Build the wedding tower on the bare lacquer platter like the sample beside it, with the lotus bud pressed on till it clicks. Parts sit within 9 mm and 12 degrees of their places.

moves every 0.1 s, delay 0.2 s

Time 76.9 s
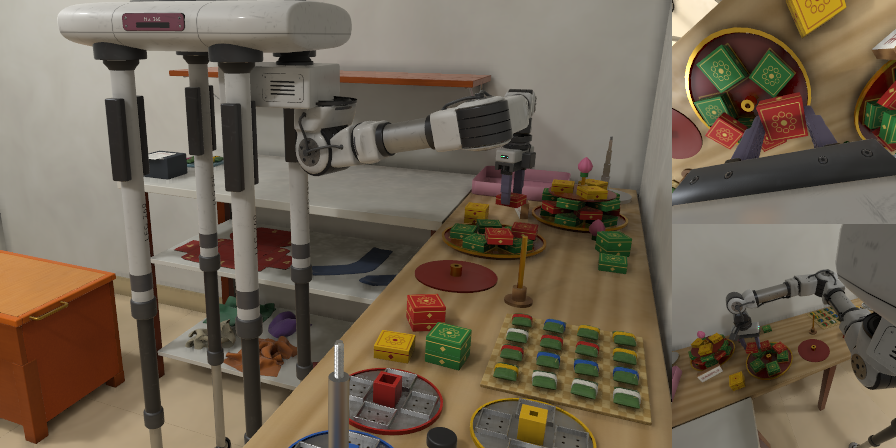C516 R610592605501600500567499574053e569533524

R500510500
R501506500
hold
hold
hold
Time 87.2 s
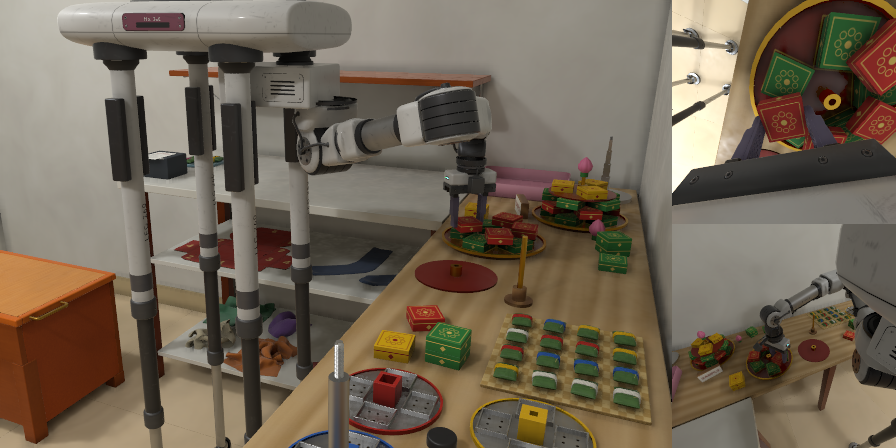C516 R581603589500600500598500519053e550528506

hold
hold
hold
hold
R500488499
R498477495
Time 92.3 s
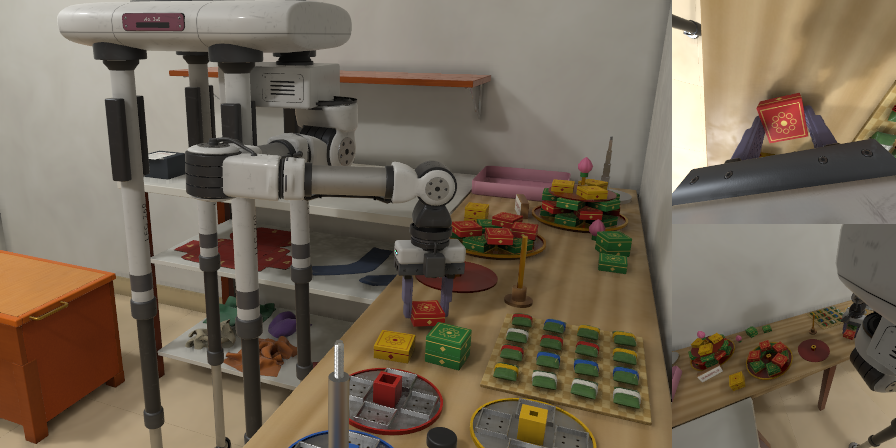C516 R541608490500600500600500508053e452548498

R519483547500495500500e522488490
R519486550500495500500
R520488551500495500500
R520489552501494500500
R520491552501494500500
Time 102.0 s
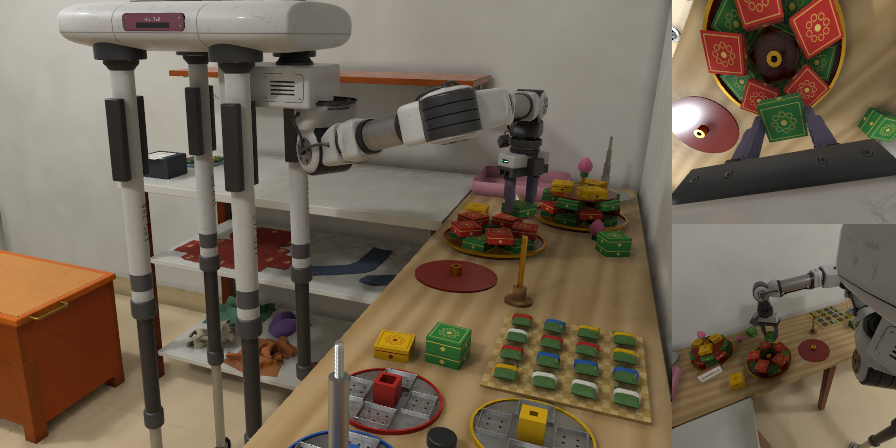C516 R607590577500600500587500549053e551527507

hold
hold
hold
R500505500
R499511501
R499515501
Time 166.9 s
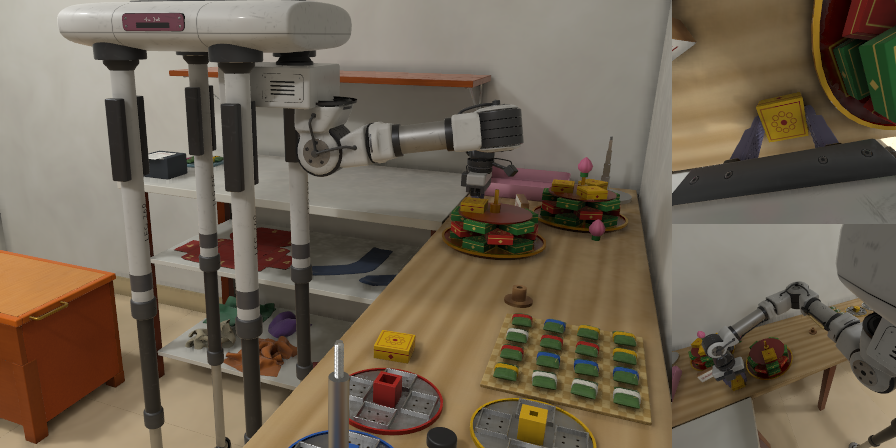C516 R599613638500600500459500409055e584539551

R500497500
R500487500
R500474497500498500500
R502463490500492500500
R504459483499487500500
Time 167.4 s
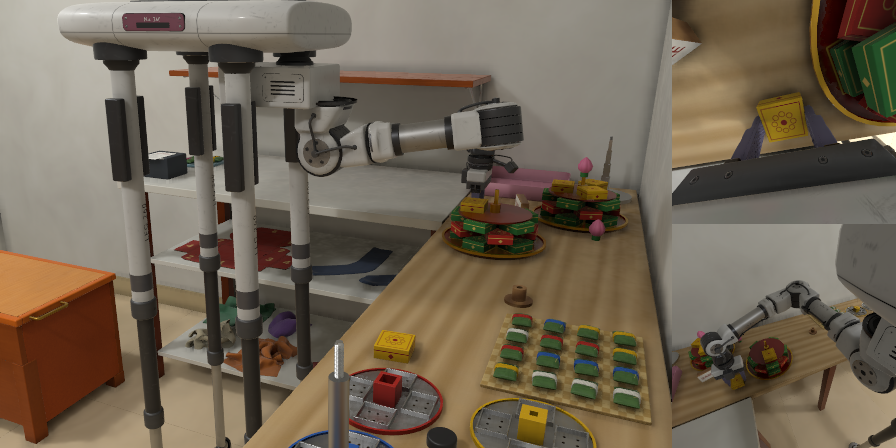C516 R599609638499600500460500408054e583538550

R506463479499484500500
R506469478500482500500
R506477477500482500500e491498479
R506482476500482500500
R506487477500482500500
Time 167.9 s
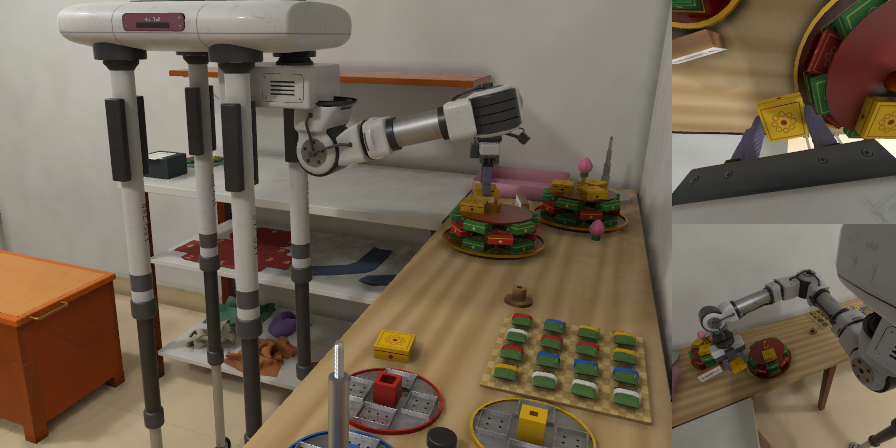C516 R601590628500600500486500401054e578529542

R505489477500482500500
R505491477499482500500
R506492477499482500500
R506493477500482500500
R506493477500482500500
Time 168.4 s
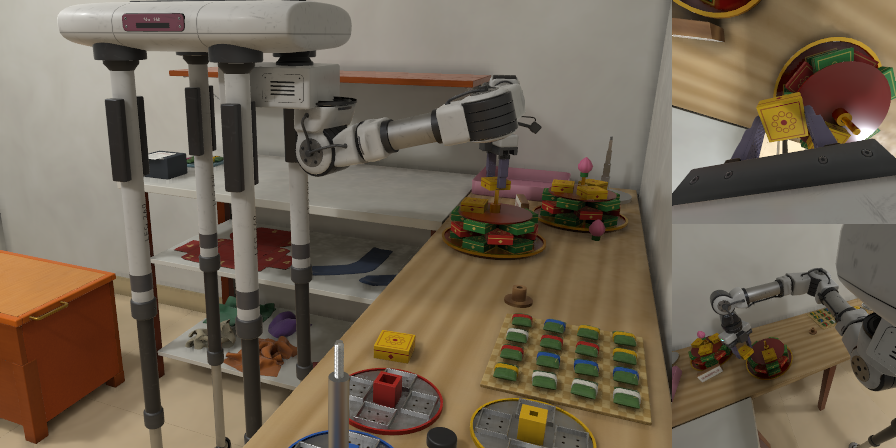C516 R604583614500600500523500403054e573530530

R505493477500482500500
R505493479500483500500
R504494483500486500500
R504497486499490500500
R502503491499493500500
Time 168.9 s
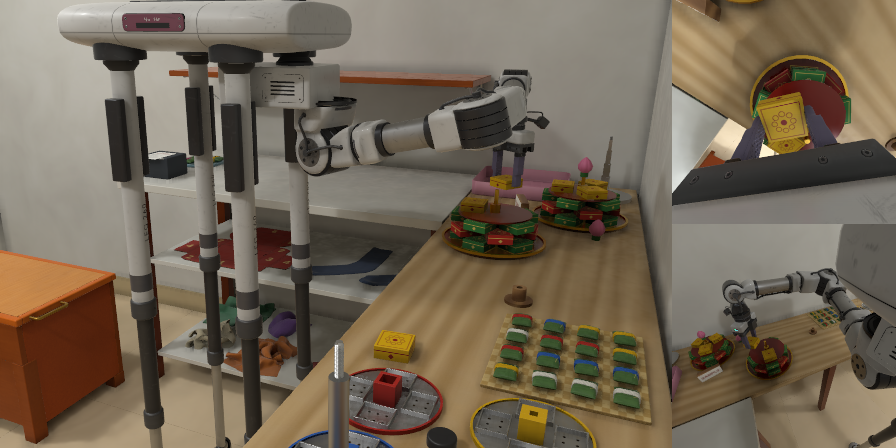C516 R607580603500600501550500413054e569532523

R501509495500496500500
R501512498
R500512500
R500510500
R500506500
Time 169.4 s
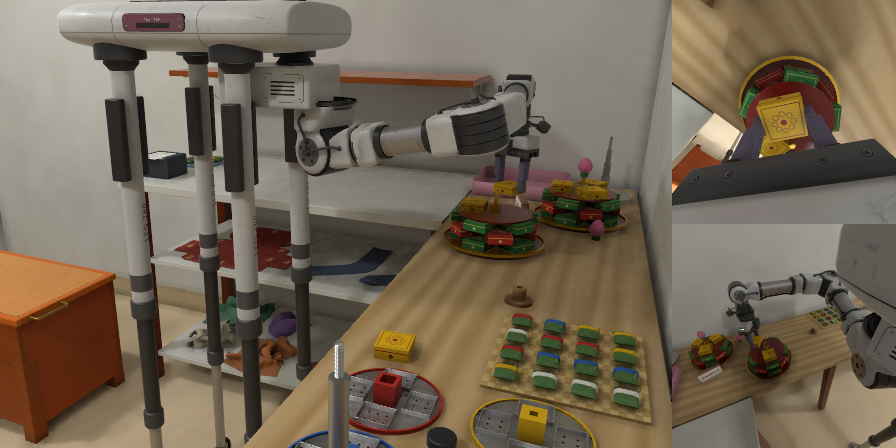C516 R608583600500600500558500418054e567534520

hold
hold
R500501500
R501505500
R502511500500499500500
R501514500
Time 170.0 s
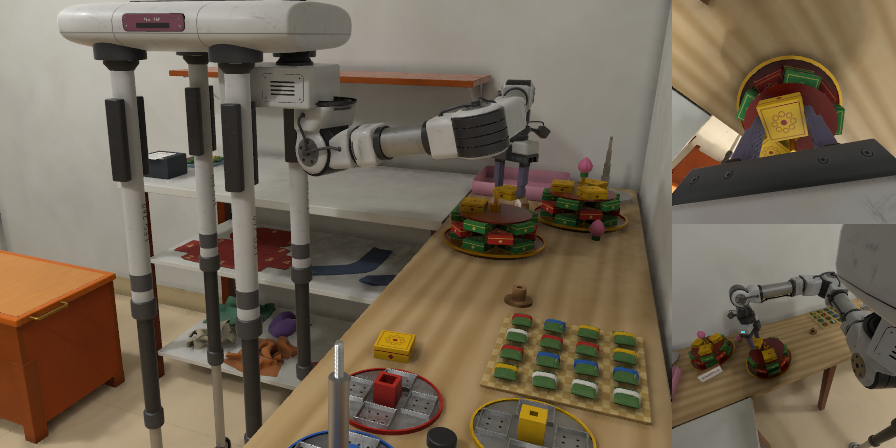C516 R608586600500600500558500418054e567536520

R500515500
R500511500
R500507500500500500513
R500503500
hold
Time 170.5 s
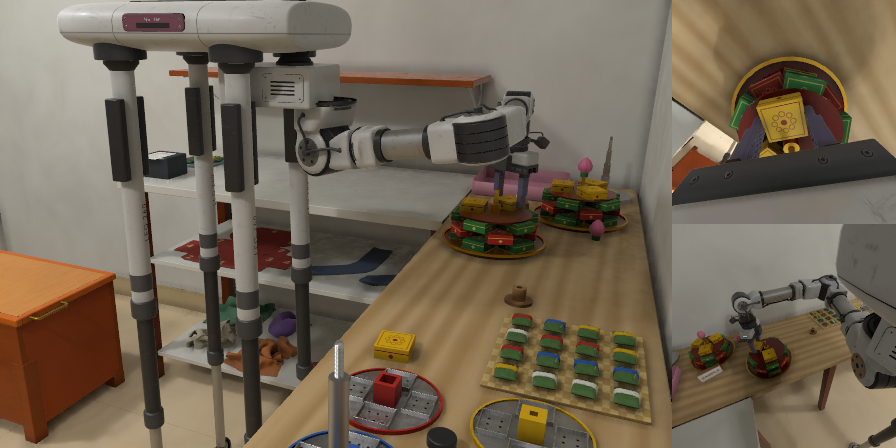C516 R608592600500600500558500419054e568539520

hold
hold
hold
R500487499
R498473496e496491497
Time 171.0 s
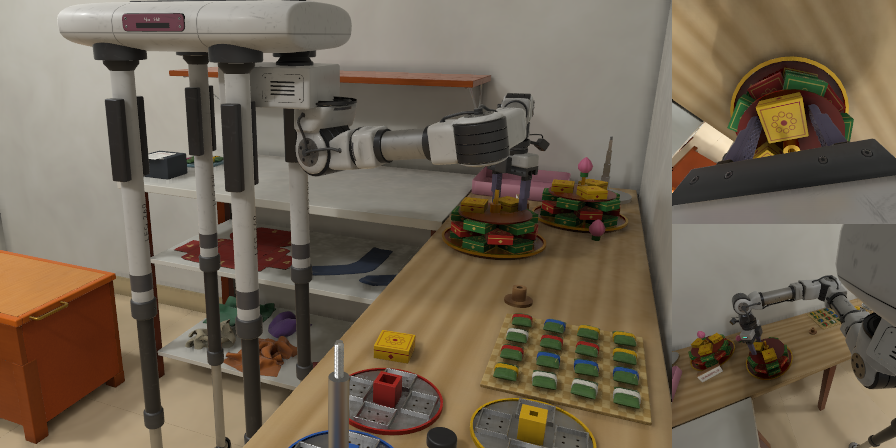C516 R608593600500600500558500419067e568539520

R491465485500498500500
R484464472500496500500
R478471462500495500500
R475481457500495500500e461489467
R473492454500494501500e454488466
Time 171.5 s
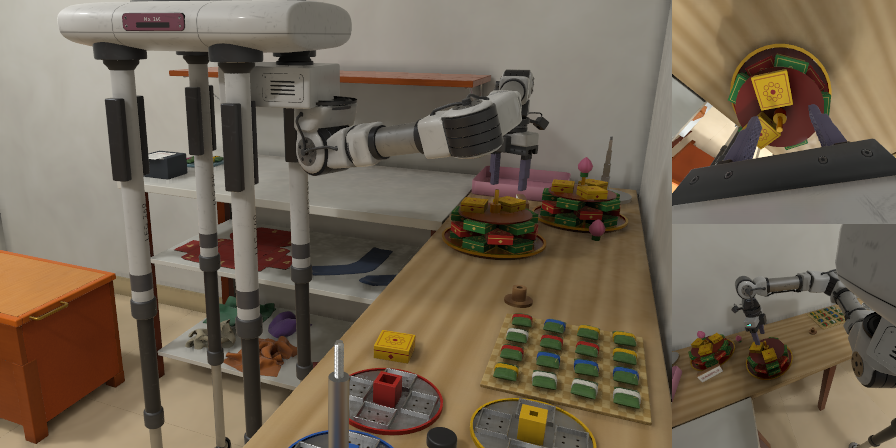C516 R603578591501600500561500421067e562534515

R472499452500494501500
R472504452499494500500
R472508453499494500500e448506472
R472510453500494501500e442500476
R472511453500494501500
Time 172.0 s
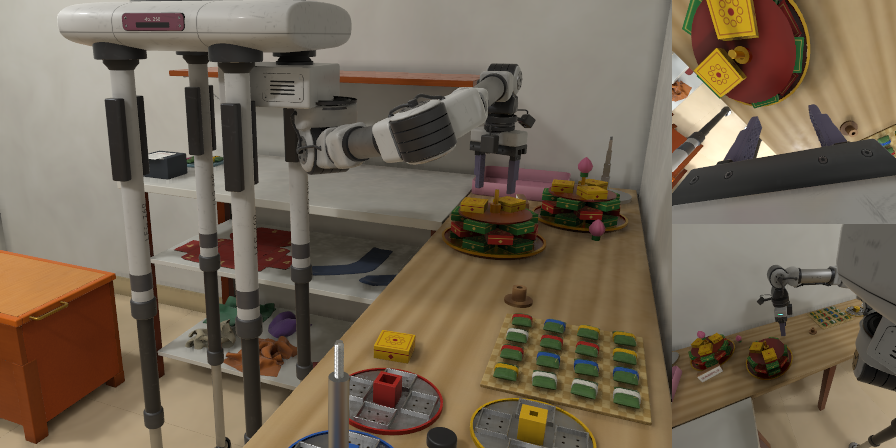C516 R588576567501600500570499428067e538532497

R472511453500494500500
R473511453499494500500e441510488
R472511453499494501500e439502494
R472510453499494501500e441508497
R473511453500494500500e444515501
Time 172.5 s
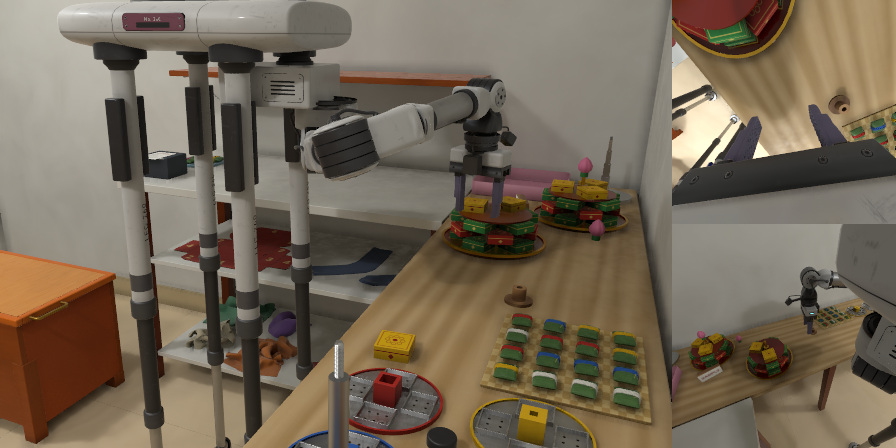C516 R573582542501600500577500437067e506537487

R473511453500494501500e444504506
R472511453500494501500e446502510
R472510453499494500500
R472511453499494500500
R473511453499494501500
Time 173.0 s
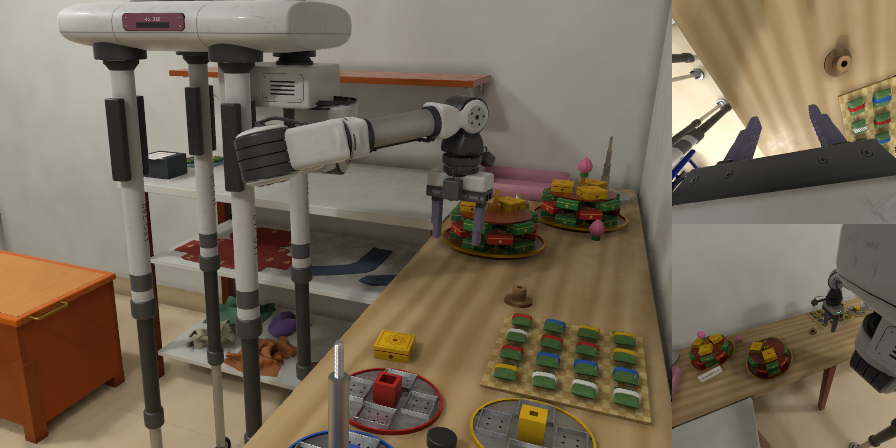C516 R557587517500600501584500446067e475541489

R473511453500494501500
R472511454500494500500e468498516
R472510453499494500500e472492516
R472510453499494500500e476499514
R473511454500494500500e481509511
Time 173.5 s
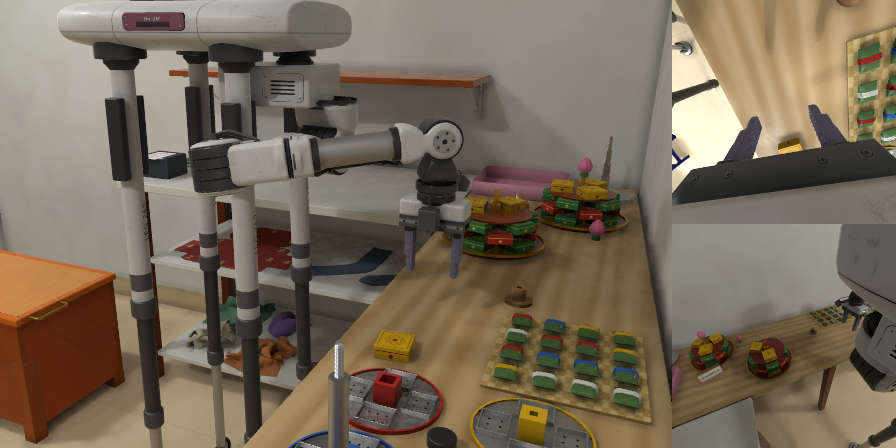C516 R542593492500600501590500456067e454547496

R473511455500494500500
R476510460499494501500
R481509467499495501500
R488511478
R493513488500499500500
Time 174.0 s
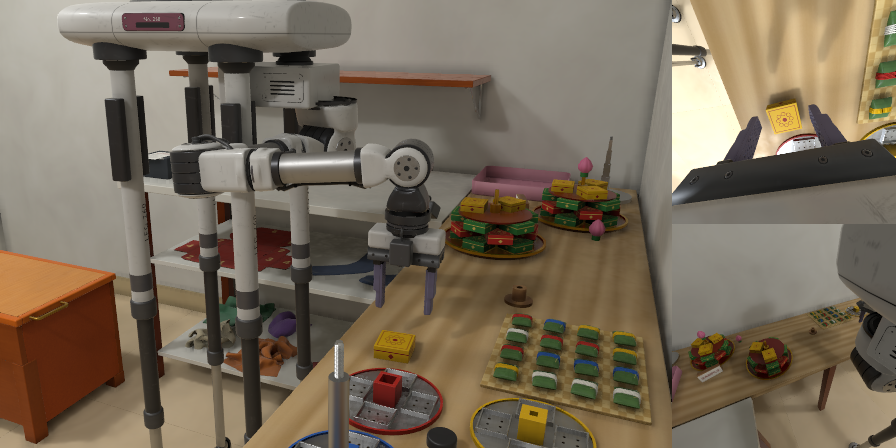C516 R527599469500600500594500466067e445549502

R497514495
R499514498
R500511500
R501506501
hold
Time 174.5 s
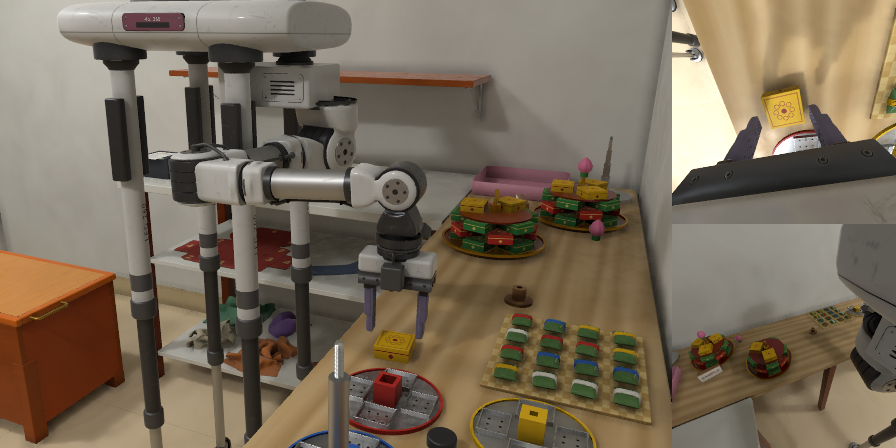C516 R524606464500600501594500467067e444553503

R500501500
hold
hold
R500505500499499500497
R500510500499499500496
R500512501
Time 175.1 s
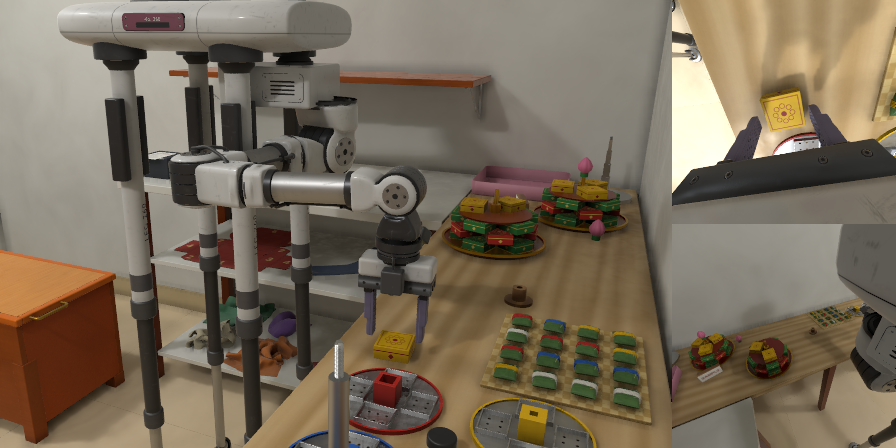C516 R524607464500600500595500467067e444554503

R501510500
R500507500500500500497
R500504500
R500502500500500500497
hold
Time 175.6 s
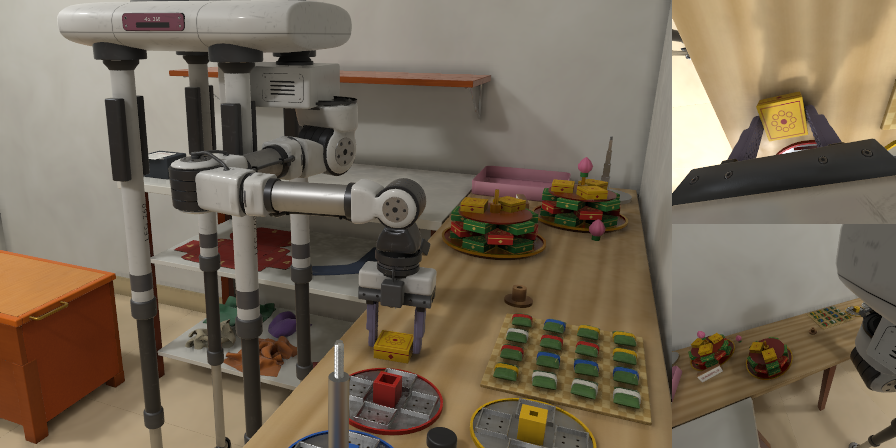C516 R524612464500600500595500468059e444556503

R500500500500500500497
hold
R500498500500500500497
R501487502
R504476506
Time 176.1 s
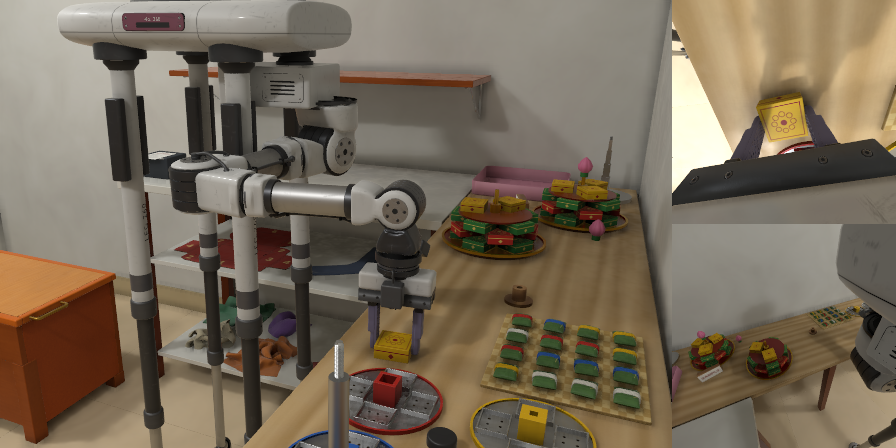C516 R525613464500600500595500468054e444556503

R512474520500498500500
R522478535500496500500
R527481543500496500500
R527483545500496500500e514493491
R528484545501495500500
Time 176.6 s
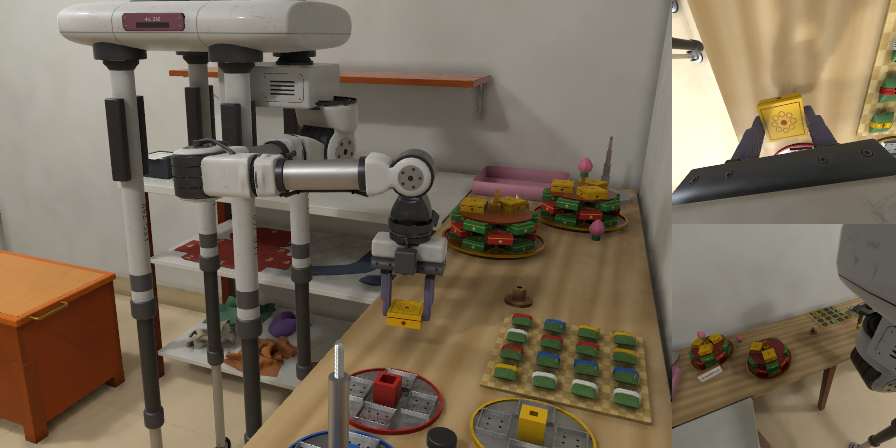C516 R531602474500600499596500472053e445551502

R528485545501495500500
R528485545501495500500
R528486546500495500500
R529487546500496500500
R529487546501496499500
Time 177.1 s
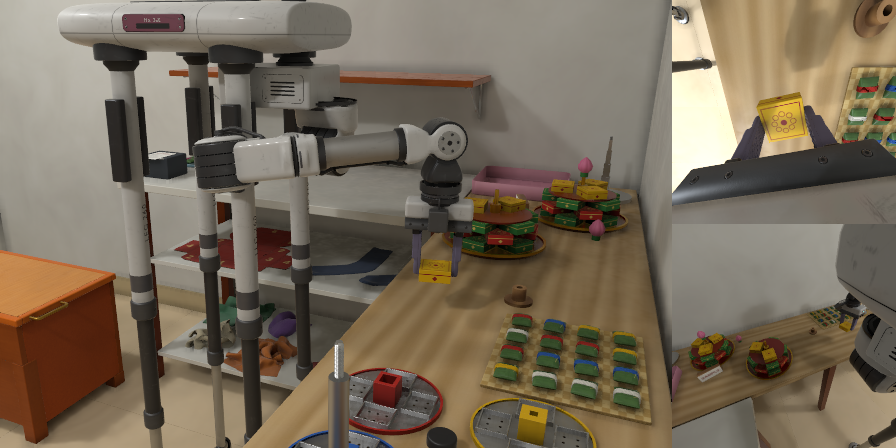C516 R548593501499600499598500481053e460544494

R528488546501495499500
R528489546501495500500
R529490546501495500500
R529490546500495500500
R529490547500495500500
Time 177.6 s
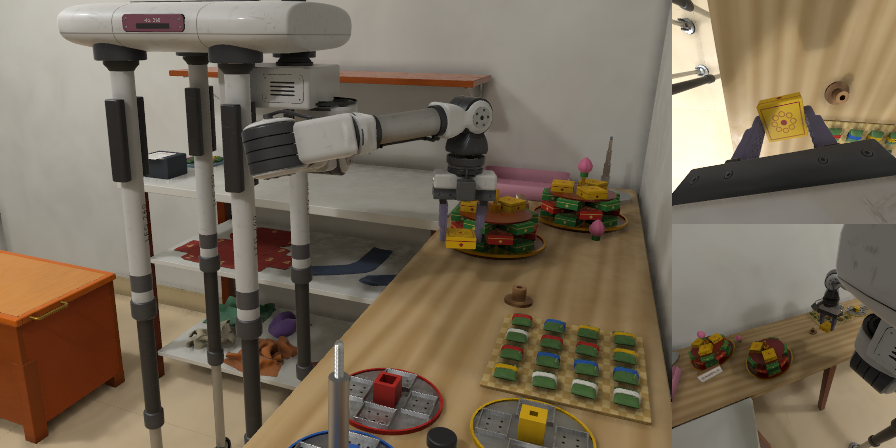C516 R562587523499600500599501488053e478538489

R529491547501495499500
R529493547501495499500
R529493547500495500500
R529493547500495500500
R529494546501496500500
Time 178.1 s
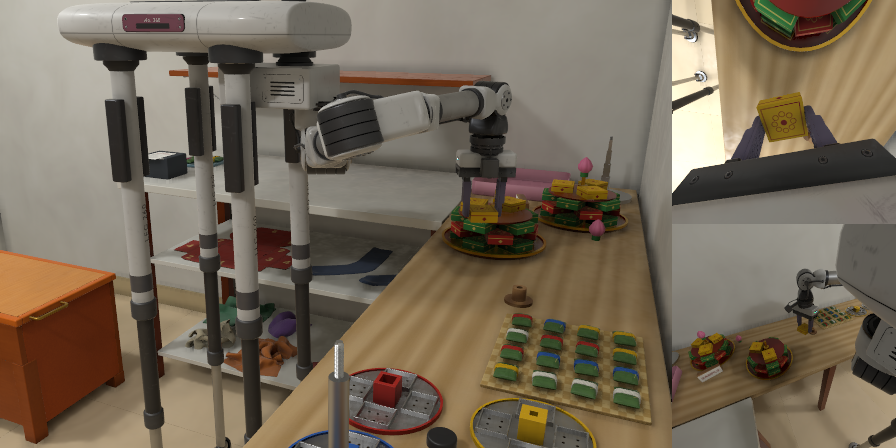C516 R580582551499600500600501499053e514528490

R528495546501496499500
R527495545500495499500
R524496539500496500500
R519498531500497500500
R513504520
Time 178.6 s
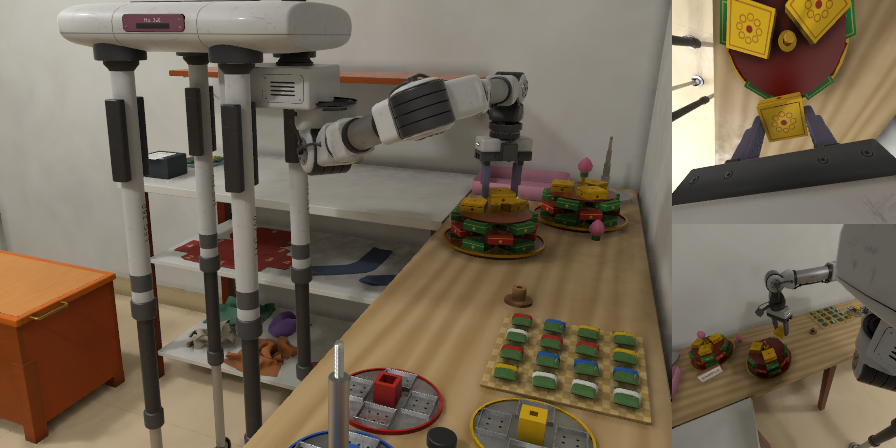C516 R594579573500600500600500507053e537524500

R507509511501499499500
R503513504
R500513501
R500510500
R500506500
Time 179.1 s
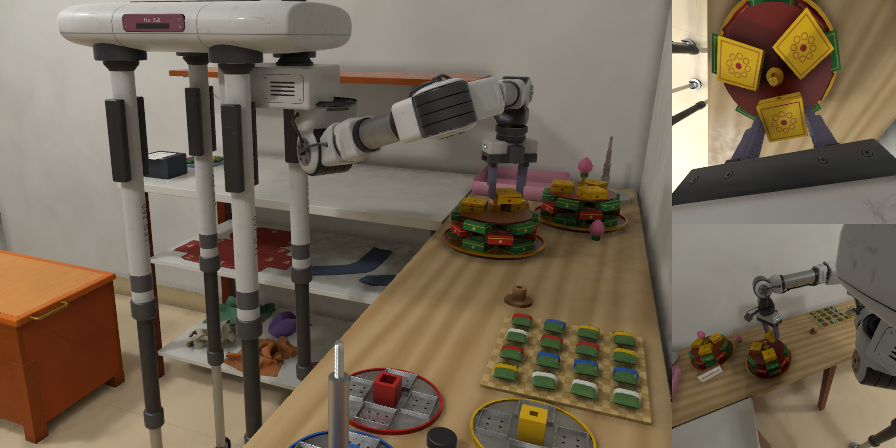C516 R599583580500600500600500509053e548524506

hold
hold
hold
R500505500500499500500
R500511501500498500500
R500515501
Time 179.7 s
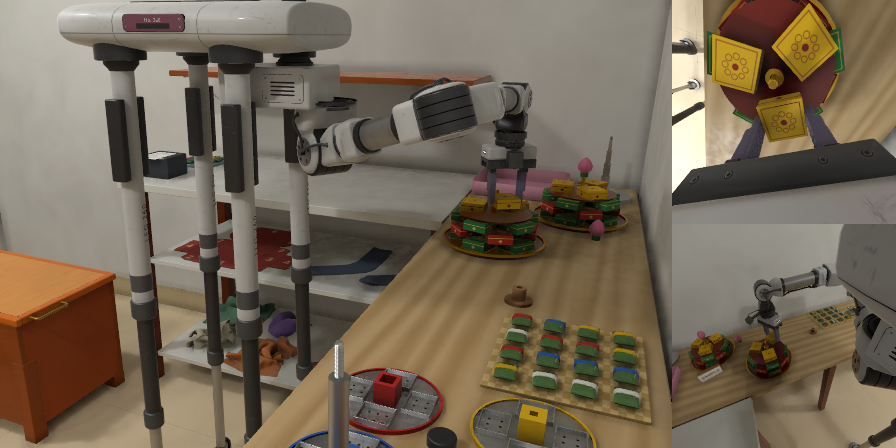C516 R599586580500600500600500509053e548526506

R500515500
R500511499
R499506500500500500514
R500503500
R500501500
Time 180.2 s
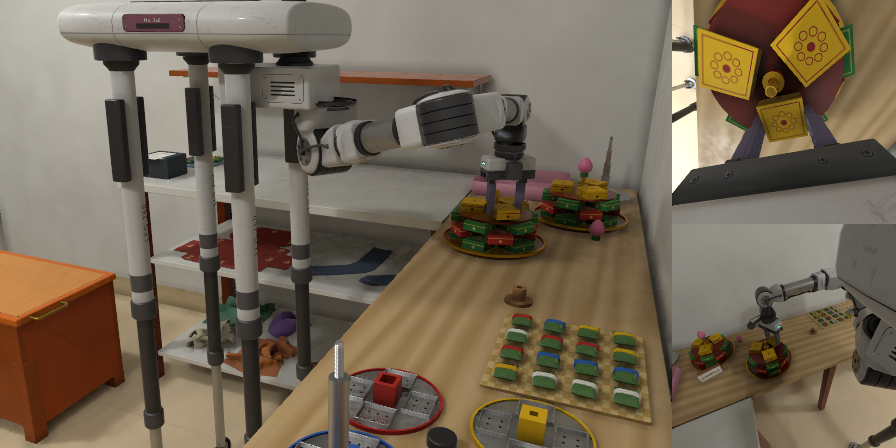C516 R599592580500600500599500511053e549529505

hold
hold
hold
R502487501
R507475502
R522476507
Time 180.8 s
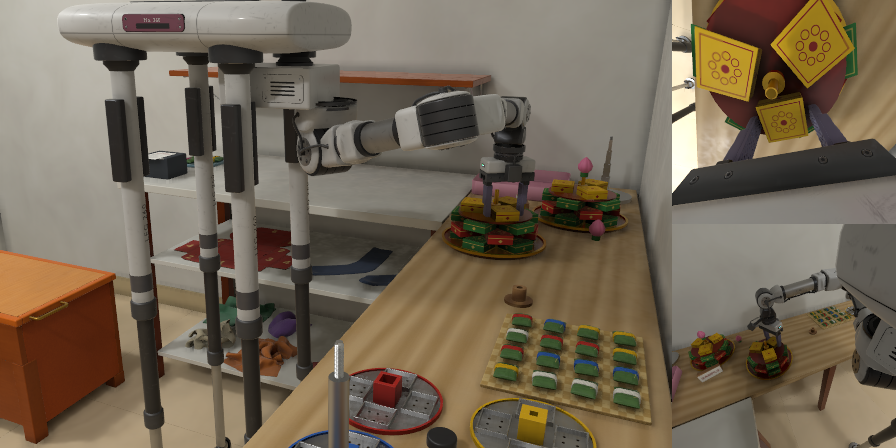C516 R599593580500600500599500510067e549529505

R538483512499500500497
R548493516
R552500517500500500500
R553505517500500500497
R553507517
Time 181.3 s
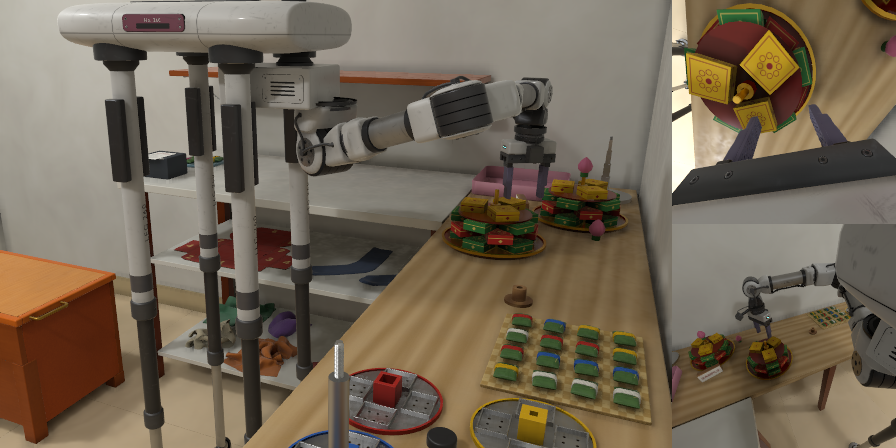C516 R614583585500600500599501511064e558526514

R552509518500500499497
R552510517
R552512517500500499497
R550512516
R543513514499500499497
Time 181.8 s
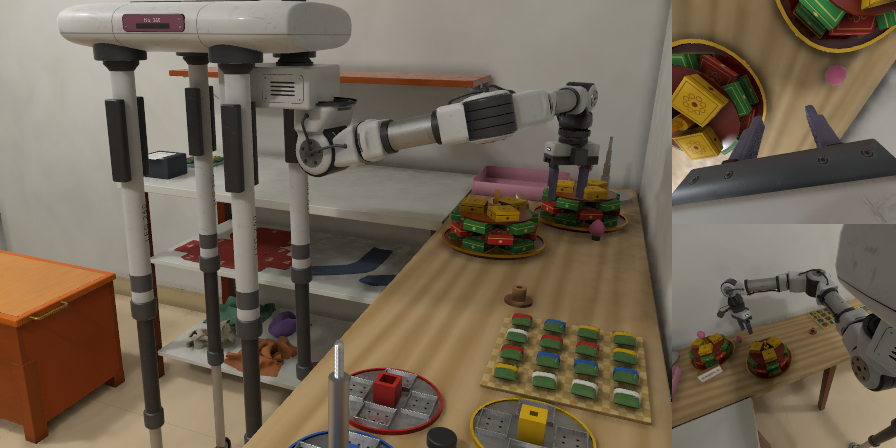C516 R645587594499600500599501510055e578533539

R534512511
R523513507500500499497
R514515504
R506516501
R502515500
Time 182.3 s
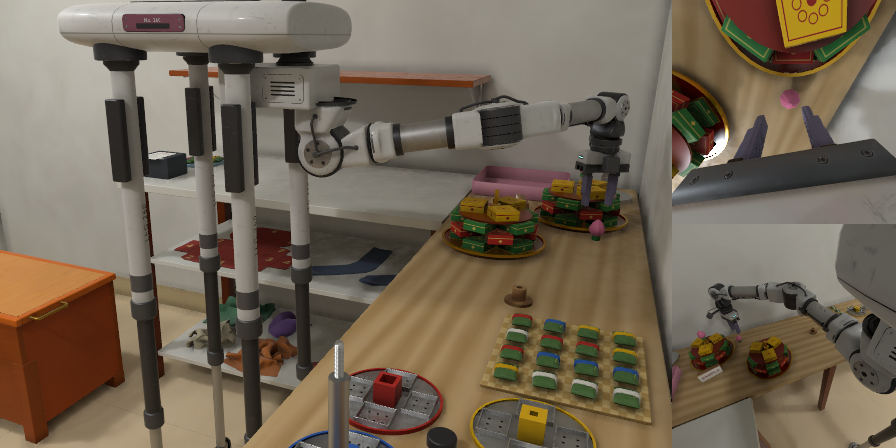C516 R663594600499600500599501510049e585540557

R500511500
R500507500
hold
hold
hold
